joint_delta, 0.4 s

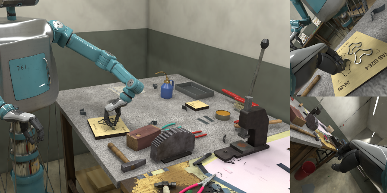R joints -3 51 -25 135 -7 -52 50, 425 -238 143, 47 1 -88, 87 19 46, 24, tips 15 27 125, 24 67 125, 7 66 125. L joints 57 32 -65 62 100 -88 -108, 440 203 40, -1 -5 -100, 62 78 -4, 4, tips 16 -34 124, 23 -53 125, 6 -54 126. Torso joints 410. Base. Camera 1326 -905 717, -50 79 -35, 84 54 2

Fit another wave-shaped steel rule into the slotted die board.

R500500500500501500500499t500500500i500500500m500499500 L498496500491499502494496t501493498i500502499m500504497 B500500500
